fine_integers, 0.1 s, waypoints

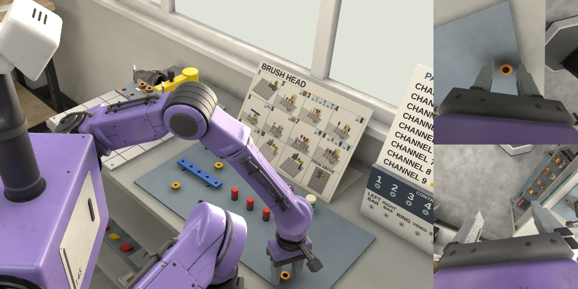R 380 -189 333, 0 0 -100, 0 100 0, 94. L 546 148 32, 0 0 -100, -93 -37 0, 45. Base. Camera 398 -591 1001, -3 79 -61, 100 3 0
37986,-18868,33330,-23,31410,7,9400,54553,14848,3195,-25943,17676,-19,4471,0,0,0

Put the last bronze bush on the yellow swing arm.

37977,-18829,33406,-27,31410,10,9400,54586,14808,3239,-25930,17703,-122,739,-28,-1,-3
